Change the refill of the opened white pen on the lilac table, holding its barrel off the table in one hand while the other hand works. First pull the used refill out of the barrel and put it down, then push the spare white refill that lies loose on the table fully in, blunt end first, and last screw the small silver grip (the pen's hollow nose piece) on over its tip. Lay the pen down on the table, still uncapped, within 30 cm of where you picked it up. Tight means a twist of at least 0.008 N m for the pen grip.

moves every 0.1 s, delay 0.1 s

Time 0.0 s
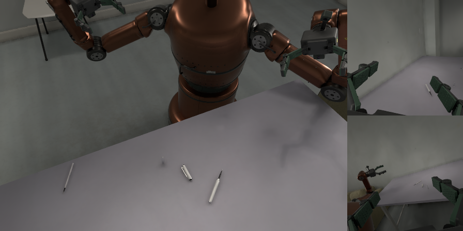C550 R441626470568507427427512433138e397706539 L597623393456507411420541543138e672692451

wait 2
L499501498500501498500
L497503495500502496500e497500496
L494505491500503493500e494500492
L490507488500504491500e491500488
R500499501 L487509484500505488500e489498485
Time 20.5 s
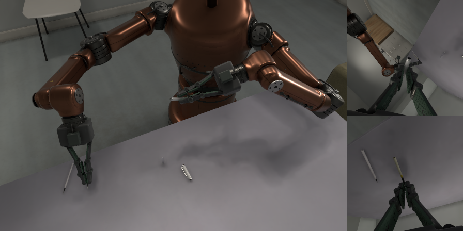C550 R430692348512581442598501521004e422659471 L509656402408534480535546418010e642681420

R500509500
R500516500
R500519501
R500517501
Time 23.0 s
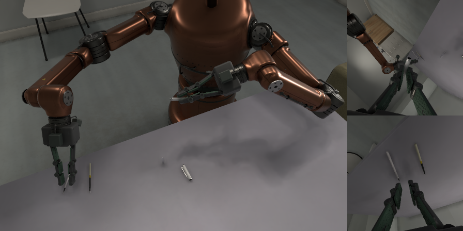C550 R410693348498581441600500496022e421656471 L509656402408534480535546418010e642681420

hold
hold
R499503500500500501492
R499507501
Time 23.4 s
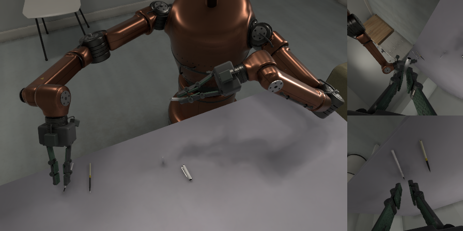C550 R409693348496581441600500494022e421656471 L509656402408534480535546418010e642681420

R499513501500499500500
R499516501
R499516501
R500513501
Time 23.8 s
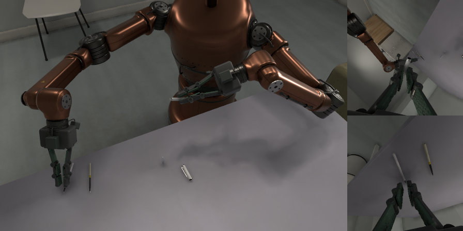C550 R408699348497581441600500495014e420659472 L509656402408534480535546418010e642681420

R500508501
R500504500
hold
hold
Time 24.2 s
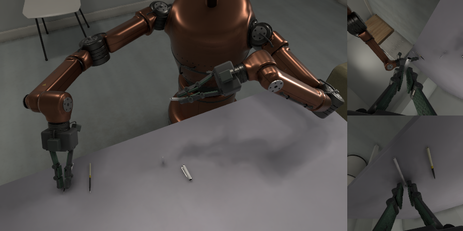C550 R408701348497581441600500495014e420661472 L509655402408534480535546418010e642681420

R500502500500500500493
R500502500500500500493 L500500500
R499502500500500500493
R499501501500500500491
hold
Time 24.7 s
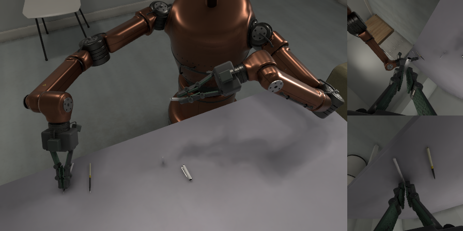C550 R408701348497581441600500495004e420661473 L509656402408534480535546418010e642681420

hold
R500501500
hold
hold
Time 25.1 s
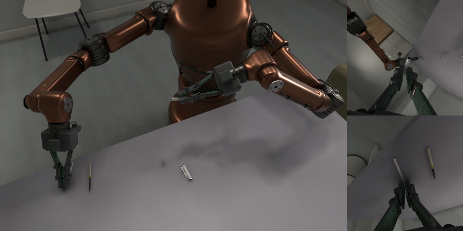C550 R408701348497581441600500495004e420661473 L509656402408534480535546418010e642681420

hold
R500494500
R500487500
R502474501500499501500
R505466503500497501500
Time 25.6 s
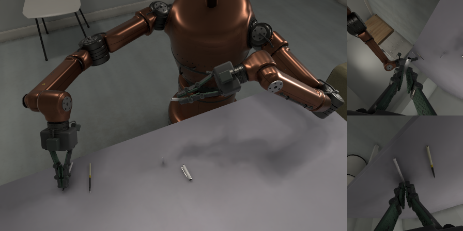C550 R408698348497581441600500495004e420659472 L509656402408534480535546418010e642681420

R511468508501493503500
R518478513501488505500
R525488518501483507500
R529494520501480507500
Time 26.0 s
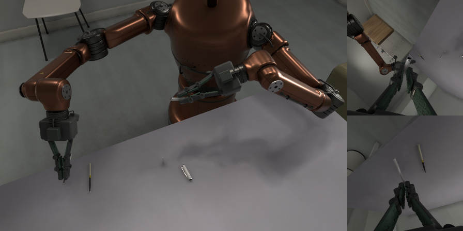C550 R414688352499581441600506507004e417655475 L509656402408534480535546418010e642681420

R530496522501478507500
R531497521501478507500
R531497522501478508500
R532497522500478508500
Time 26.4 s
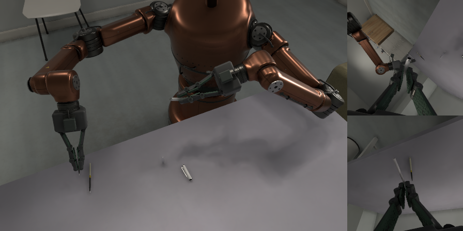C550 R425687360507582443593515533004e412656481 L509656402408534481534546418010e642681420

R531497522499478508500
R531497522499477507500
R531497521499478507500
R531497521499478507500
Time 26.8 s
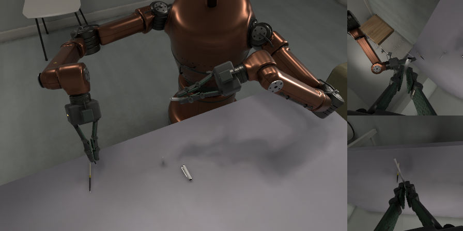C550 R436686367514582444579525557004e408657485 L509656402408534481535546418010e642681420

R532497522498478507500
R531497522498478507500
R531497522497478507500
R531497521497478507500
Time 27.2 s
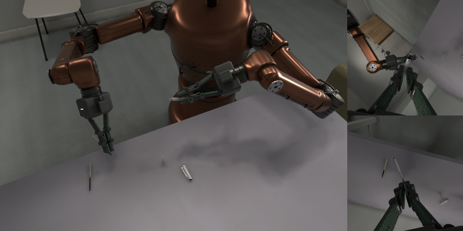C550 R447686375521582447558533574004e406658488 L509656402408534480535546418010e642681420

R531497521496478507500
R531497522496478506500
R532497522496478506500
R531497522495478506500
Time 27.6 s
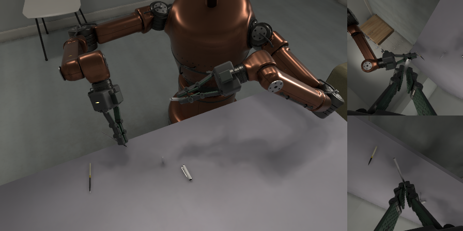C550 R458685383528581449533541585004e404659491 L509656402408534481535546418010e642681420

R531496521495478506500
R531497522495479506500
R531497522494479506500
R531497522494479506500
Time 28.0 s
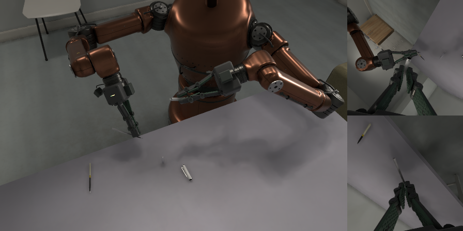C550 R469684390535581452507549587004e403660492 L509656402408534480535546418010e642681420

R531497522493478505500
R531496521493478505500
R531497521493479505500
R531497521492479505500
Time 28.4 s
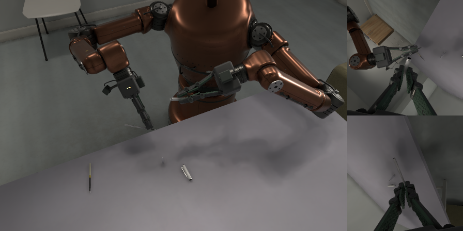C550 R480683398542579455481556581004e403662492 L509656402408534480535546418010e642681420

R531497522492479505500
R531497522491479505500
R531497522491479504500
R532497522491479504500
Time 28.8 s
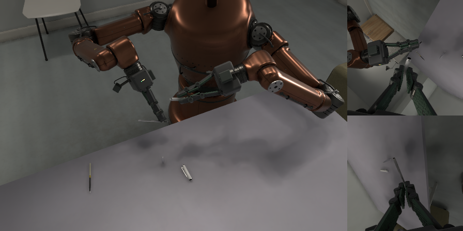C550 R491682405548577458458562566004e404663491 L509656402408534480535546418010e642681420

R531497522491479504500
R531497521490480504500
R531497522489480504500
R531497522489480504500
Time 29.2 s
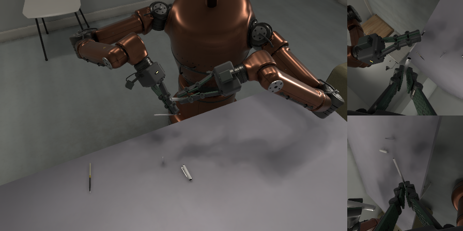C550 R502681413554575461440566545004e405666490 L509656402408534480535546418010e642681420

R531497522489480503500
R531496521489480503500
R531497522489480503500
R530496521488481503500
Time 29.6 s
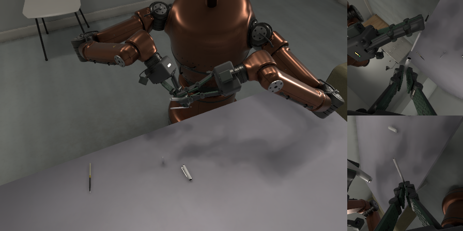C550 R513680421560572465429568519004e407668487 L509656402408534480535546418010e642681420

R526495518489483503500
R521494513490485502500
R510491505494490501500
R502490499497494500500
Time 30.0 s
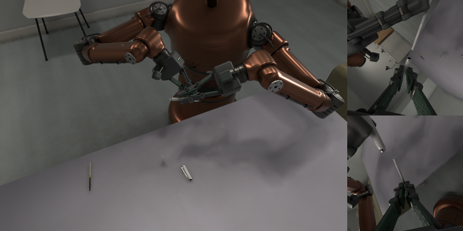C550 R521678426564570468426567497004e409669484 L509656402408534480535546418010e642681420

R496491495
R496494496
hold
hold
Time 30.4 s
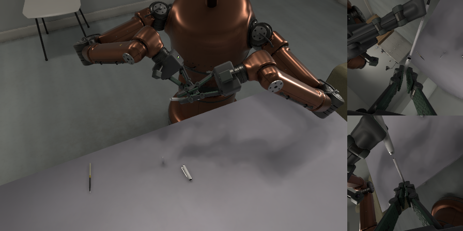C550 R520675424565569469426567495004e410669483 L509656402408534480535546418010e642681420

hold
R500500500
hold
R500500500499500500500
hold
R500499500
R499498499
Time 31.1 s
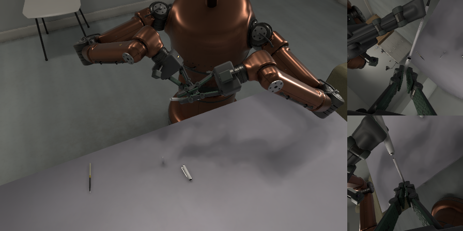C550 R520676424565569468426567495004e409669484 L509656402408534480535546418010e642681420

R498498498
R497497497499501501500
R495495495
R493492493
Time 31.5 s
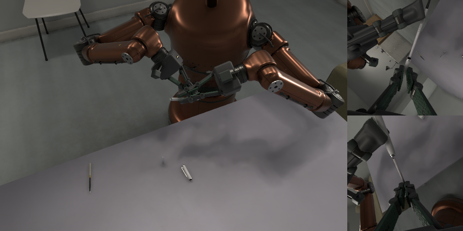C550 R519675423564569468426567495004e409668484 L509656402408534480535546418010e642681420

R491490491500500500500
R489486488
R486483485
R485480483
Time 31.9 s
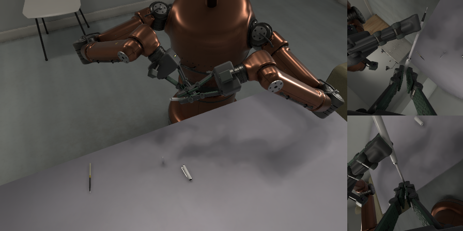C550 R516671420564569468426567495004e410666483 L509656402408534480535546418010e642681420

R484480483
R486483485
R489486488
R492490491
